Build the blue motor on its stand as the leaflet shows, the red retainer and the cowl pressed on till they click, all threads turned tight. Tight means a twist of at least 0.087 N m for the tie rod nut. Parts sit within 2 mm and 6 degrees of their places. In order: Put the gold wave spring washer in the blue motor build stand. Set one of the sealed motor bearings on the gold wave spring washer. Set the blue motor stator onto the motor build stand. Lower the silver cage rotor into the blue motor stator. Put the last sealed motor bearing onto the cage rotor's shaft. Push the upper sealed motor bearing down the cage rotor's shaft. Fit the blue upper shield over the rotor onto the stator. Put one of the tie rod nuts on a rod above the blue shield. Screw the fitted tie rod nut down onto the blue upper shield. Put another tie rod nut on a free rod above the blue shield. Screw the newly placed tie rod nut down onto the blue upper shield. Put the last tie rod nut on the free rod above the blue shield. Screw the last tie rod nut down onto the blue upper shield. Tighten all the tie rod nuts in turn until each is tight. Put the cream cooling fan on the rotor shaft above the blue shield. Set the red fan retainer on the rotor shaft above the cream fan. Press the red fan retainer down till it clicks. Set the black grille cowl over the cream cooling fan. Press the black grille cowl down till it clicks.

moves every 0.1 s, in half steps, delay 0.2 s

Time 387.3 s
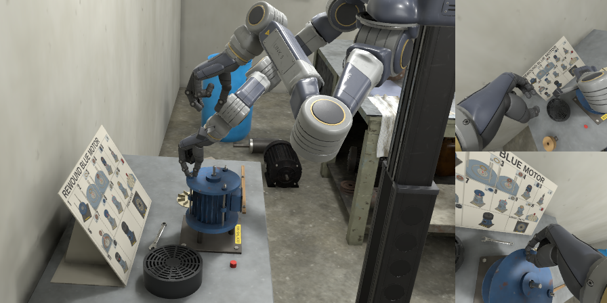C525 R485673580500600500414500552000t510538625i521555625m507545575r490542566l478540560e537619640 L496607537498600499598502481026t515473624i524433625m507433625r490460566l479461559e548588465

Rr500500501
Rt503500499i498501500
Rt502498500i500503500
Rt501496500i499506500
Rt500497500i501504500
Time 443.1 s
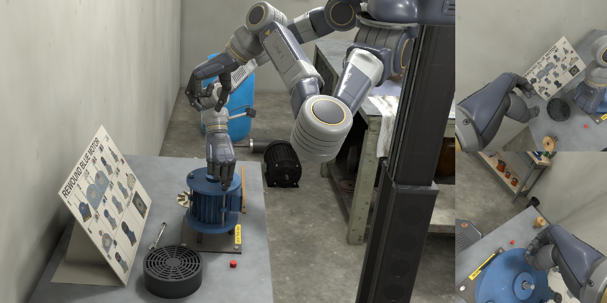C525 R509673565500600500524500403002t516534624i517559625m506544569r490542561l478541555e530603658 L496607537498600499598502481026t515473624i524433625m507433625r490460566l479461559e548588464

Rt491505500i509495500m500500502r500499502l501499501
Rt496506500i504494500l501499501
Rt503508500i499492499r500500502
Rt508510499i495490498m500500501l500500501
Rt509507499i495492498
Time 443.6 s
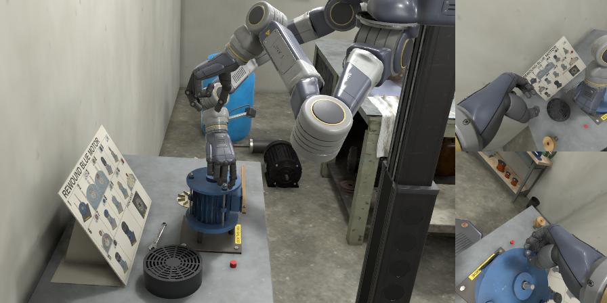C525 R509673565500600500524500403000t505536624i528557625m506544572r490541564l478540558e530603658 L496607537498600499598502481026t515473624i524433625m507433625r490460566l479461559e548588464

Rt508505499i496495498
Rm500500501l500500501
Rt508505498i497495497
Rt508506498i496494497
Rt508507497
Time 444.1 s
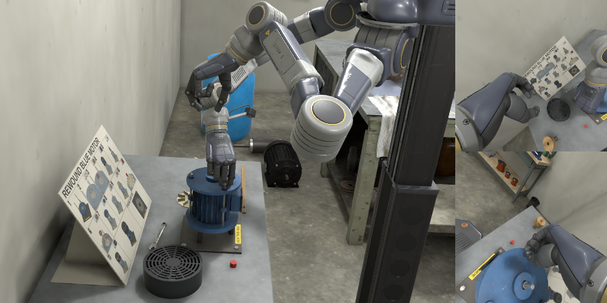C525 R509673565500600500524500403000t509539625i523554625m506544573r490541565l478540559e530603658 L496607537498600499598502481026t515473624i524433625m507433625r490460566l479461559e548588464

Rt508508497i496493497r500500501
Rt508509497
Rt507510497
Rt504500500i499501500
Rt502498499i499504500
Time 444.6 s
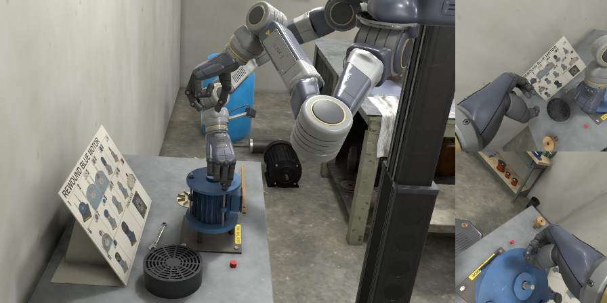C525 R509673565500600500524500403000t513536625i518556625m506544574r490541566l478540559e530603658 L496607537498600499598502481026t515473624i524433625m507433625r490460566l479461559e548588464

Rt502495499i499506500
Rt500496500i500504500
Rt494498500i504502500
Rt489502500i509498500
Rt487505500i511495500
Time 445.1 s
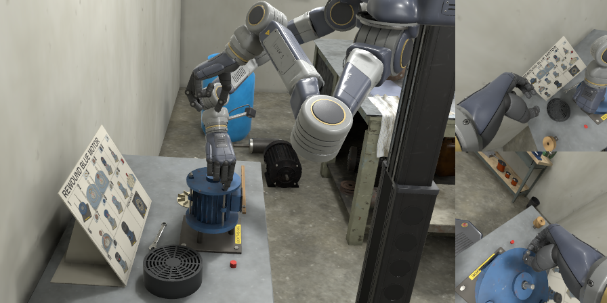C525 R509673565500600500524500403004t518533624i516561625m506544574r490541566l478540559e530603658 L496607537498600499598502481026t515473624i524433625m507433625r490460566l479461559e548588464

Rt492506500i508494500
Rt499508500i501493499
Rt506510499i496491498
Rt509510498i495490497
Rt508505499i496494498
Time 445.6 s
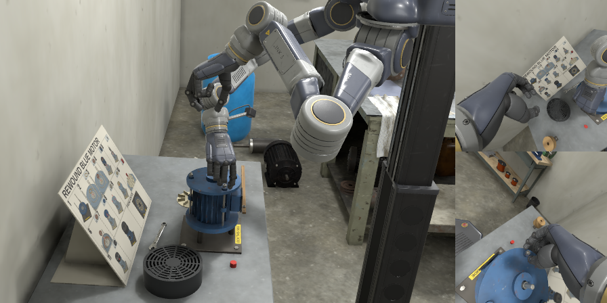C525 R509673565500600500524500403000t505537624i527556625m506544574r490541566l478540559e530603658 L496607537498600499598502481026t515473624i524433625m507433625r490460566l479461559e548588464

Rt508504499i497495498
Ri497495498
Rt509506498i497495497
Ri497494497
Rt509508497i496494497
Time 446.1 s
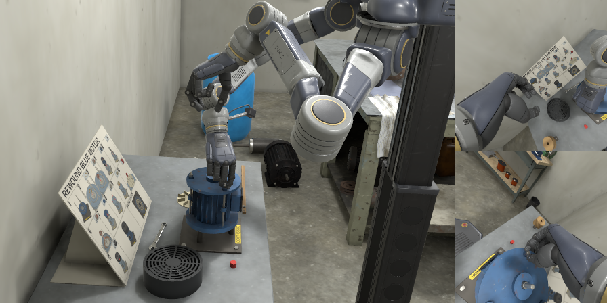C525 R509673565500600500524500403000t509539625i523554625m506544574r490541566l478540559e530603658 L496607537498600499598502481026t515473624i524433625m507433625r490460566l479461559e548588464

hold
Rt508509497i498492497
hold
Rt503499500i498502500
Rt502496499i498505500
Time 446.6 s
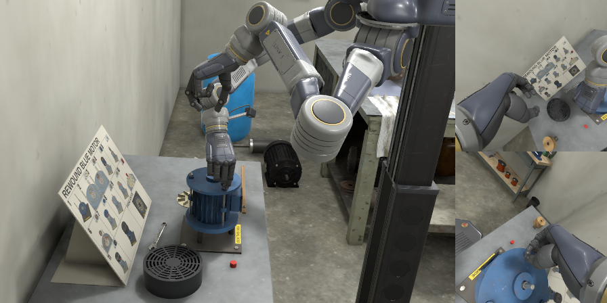C525 R509673565500600500524500403000t515537625i517557625m506544574r490541566l478540559e530603658 L496607537498600499598502481026t515473624i524433625m507433625r490460566l479461559e548588464

Rt501495500i499505500
Rt497496500i503504500
Rt491500500i507500500
Rt488504500i511497500
Rt489506500i509495500
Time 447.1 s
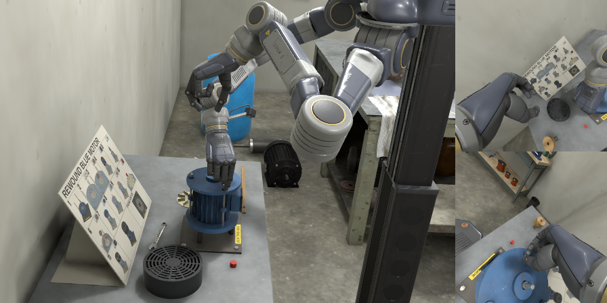C525 R509673565500600500524500403006t517532625i516561625m506544574r490541566l478540559e530603658 L496607537498600499598502481026t515473624i524433625m507433625r490460566l479461559e548588464

Rt496507500i504494500
Rt504509499i498491498
Rt508510498i495489497
Rt509506499i495493498
hold
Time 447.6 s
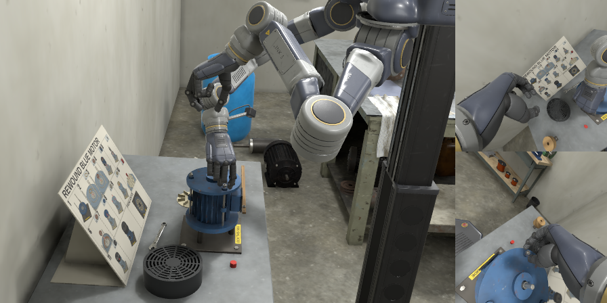C525 R509673565500600500524500403000t506539625i526555625m506544574r490541566l478540559e530603658 L496607537498600499598502481026t515473624i524433625m507433625r490460566l479461559e548588464

Rt508505499
Rt508506498i497494497
Rt509507497i497494497
Ri497494497
Rt509508497i497493497
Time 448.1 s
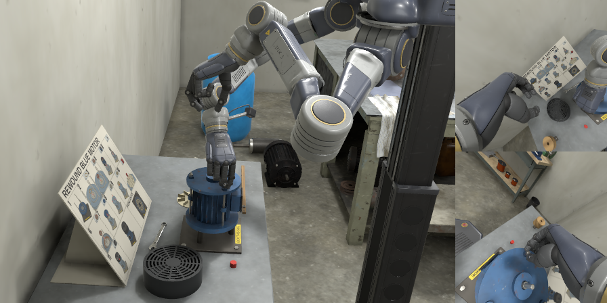C525 R509673565500600500524500403000t509539625i522554625m506544574r490541566l478540559e530603658 L496607537498600499598502481026t515473624i524433625m507433625r490460566l479461559e548588464

Ri497492497
Rt507510497
Rt503500500i498501500
Rt502497500i499504500
Rt501495500i499505500
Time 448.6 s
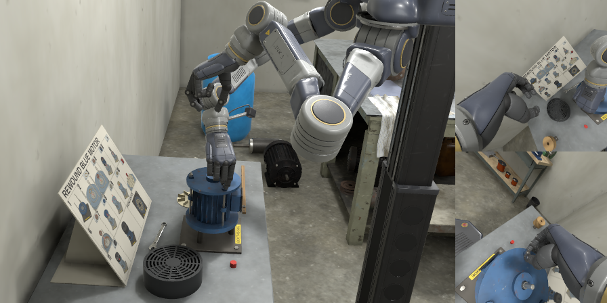C525 R509673565500600500524500403000t516536625i516557625m506544574r490541566l478540559e530603658 L496607537498600499598502481026t515473624i524433625m507433625r490460566l479461559e548588464

Rt499496500i501504500
Rt493498500i506502500
Rt488502500i510498500
Rt488506500i511495500
Rt493507499i506494499
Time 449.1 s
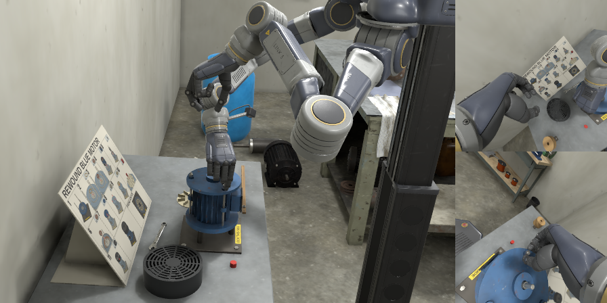C525 R509673565500600500524500403006t516532625i517562625m506544574r490541566l478540559e530603658 L496607537498600499598502481026t515473624i524433625m507433625r490460566l479461559e548588464

Rt501509499i500492499
Rt507510499i495490498
Rt509509499i495490498
Rt508505499i496495498
hold
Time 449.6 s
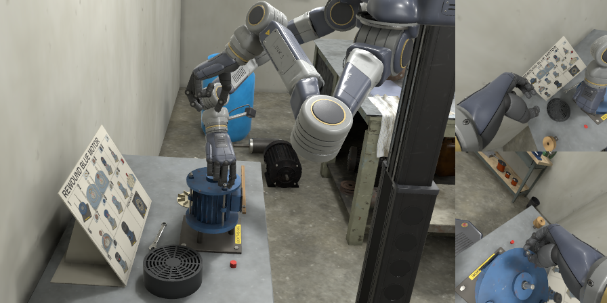C525 R509673565500600500524500403000t507540624i525553625m506544574r490541566l478540559e530603658 L496607537498600499598502481026t515473624i524433625m507433625r490460566l479461559e548588464

Rt508505498i497495497
Rt509506498i497495497
Rt509507497i496494497
Rt509507497
Rt508509497i497492497
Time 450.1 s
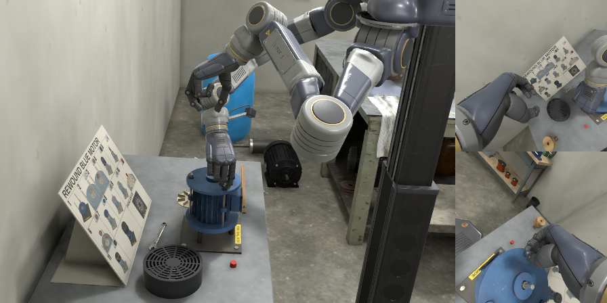C525 R509673565500600500524500403000t510539624i522555625m506544574r490541566l478540559e530603658 L496607537498600499598502481026t515473624i524433625m507433625r490460566l479461559e548588464

Rt507510497
hold
Rt503498500i499503500
Rt502495500i499506500
Rt500495500
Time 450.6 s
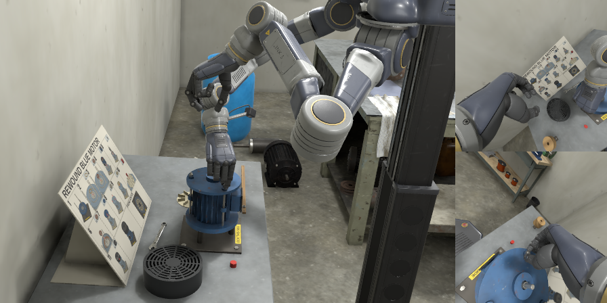C525 R509673565500600500524500403000t516536625i516557625m506544574r490541566l478540559e530603658 L496607537498600499598502481026t515473624i524433625m507433625r490460566l479461559e548588464

Rt495497500i503503500
Rt490501500i508499500
Rt488505500i511496500
Rt491506500i508494500
Rt498507499i503493499
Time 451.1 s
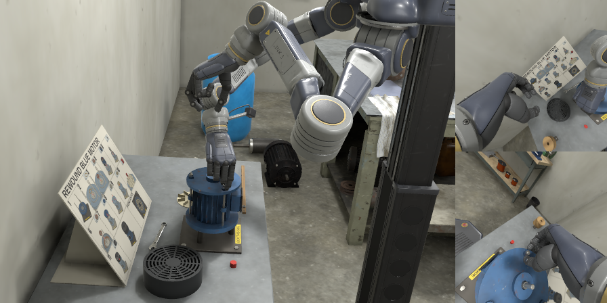C525 R509673565500600500524500403006t513532625i519562625m506544574r490541566l478540559e530603658 L496607537498600499598502481026t515473624i524433625m507433625r490460566l479461559e548588464

Rt505509499i497491498
Rt508510498i495490497
Rt508506499i496494498
Rt508505499
Ri497495498
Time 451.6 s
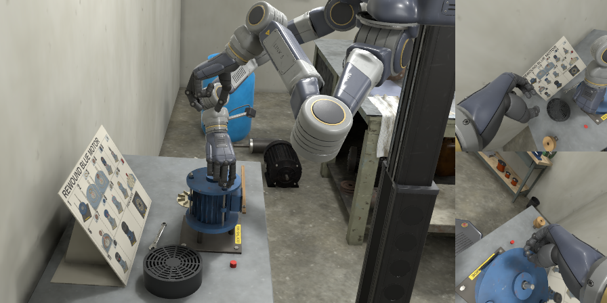C525 R509673565500600500524500403000t508540624i525553624m506544574r490541566l478540559e530603658 L496607537498600499598502481026t515473624i524433625m507433625r490460566l479461559e548588464

Rt509506498i497495498
Ri496494497
Rt509507497
Ri497493497
Rt508509497i498492497
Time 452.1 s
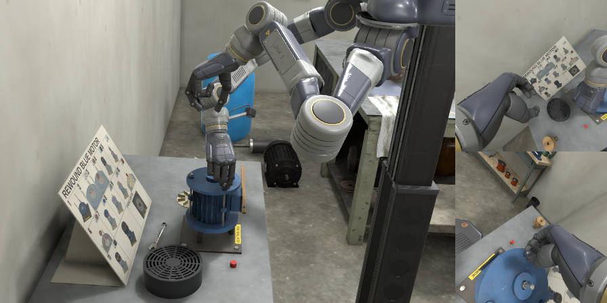C525 R509673565500600500524500403000t510538625i522555625m506544574r490541566l478540559e530603658 L496607537498600499598502481026t515473624i524433625m507433625r490460566l479461559e548588464

hold
Rt503499500i498502500
Rt502496499i499505500
Rt501495499i499505500
Rt498497500i502504500
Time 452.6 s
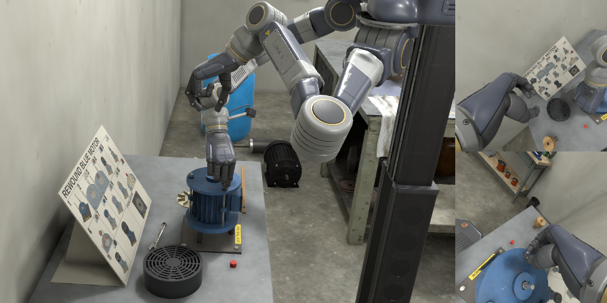C525 R509673565500600500524500403000t517536625i516557625m506544574r490541566l478540559e530603658 L496607537498600499598502481026t515473624i524433625m507433625r490460566l479461559e548588464

Rt492499500i507501500
Rt488503500i510497500
Rt488506500i510495500
Rt495507500i505494500
Rt502509500i499492499
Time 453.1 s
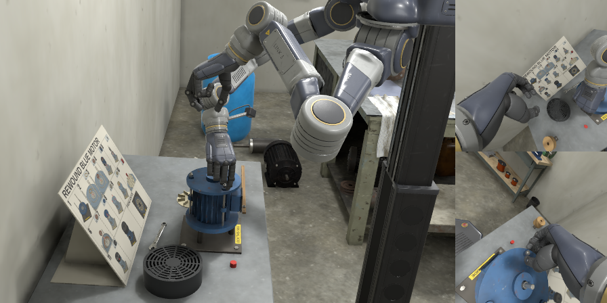C525 R509673565500600500524500403005t511532624i522561625m506544574r490541566l478540559e530603658 L496607537498600499598502481026t515473624i524433625m507433625r490460566l479461559e548588464

Rt508510499i495490498
Rt509506500i495492498
Rt508505499
Ri497495498
Rt508506498i497495497
